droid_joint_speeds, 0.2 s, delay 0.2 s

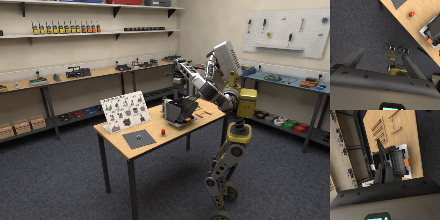R joints 142 0 -108 122 -66 100 -131, 305 -88 324, 43 -61 -67, -63 33 -70, 6. L joints 154 57 -120 101 -54 109 -139, 350 300 437, 0 0 -100, 0 -100 0, 110. Torso joints 433. Base. Camera -51 1502 874, 36 -85 -39, -92 -38 -1

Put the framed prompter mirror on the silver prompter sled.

[-0.09, 0.01, -0.12, 0.01, -0.14, -0.06, 0.01, 1.00, 0.00, 0.01, 0.00, 0.00, 0.00, 0.00, 0.00, 0.00, 0.000, 0.000, 0.000, 0.00]
